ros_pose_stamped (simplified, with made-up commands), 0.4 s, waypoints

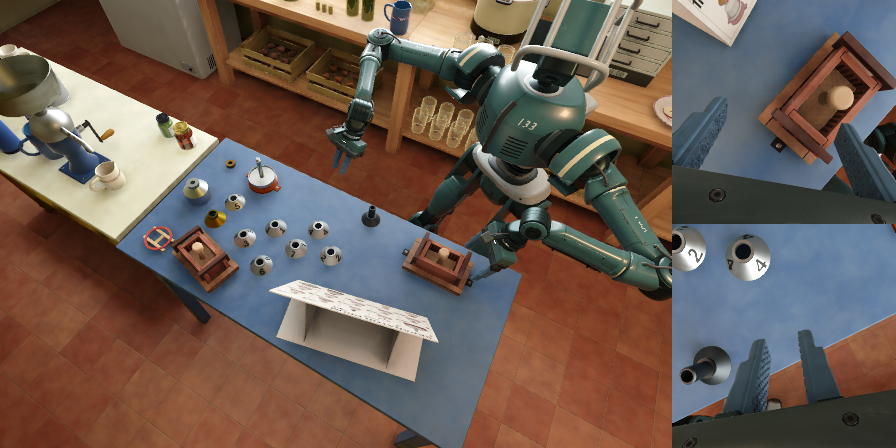R 513 -250 174, 40 10 -91, 26 -97 0, 25. L 372 246 206, 36 -21 -91, -49 -87 0, 88. Base. Camera 940 472 1152, -27 -46 -85, -87 50 0
right_pose: {position: {x: 0.5132, y: -0.2503, z: 0.1743}, orientation: {x: -0.969, y: -0.130, z: -0.208, w: 0.026}}
right_gripper: {position: 0.0246}
left_pose: {position: {x: 0.3716, y: 0.2456, z: 0.2064}, orientation: {x: 0.945, y: -0.249, z: 0.203, w: 0.056}}
left_gripper: {position: 0.0884}
base: {forward: 0.0000, left: 0.0000, turn_left: 0.000}

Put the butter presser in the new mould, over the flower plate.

right_pose: {position: {x: 0.5132, y: -0.2503, z: 0.1743}, orientation: {x: -0.969, y: -0.129, z: -0.208, w: 0.026}}
left_pose: {position: {x: 0.3716, y: 0.2815, z: 0.1937}, orientation: {x: 0.945, y: -0.249, z: 0.203, w: 0.056}}
left_gripper: {position: 0.1100}
base: {forward: 0.0000, left: -0.0002, turn_left: 0.000}
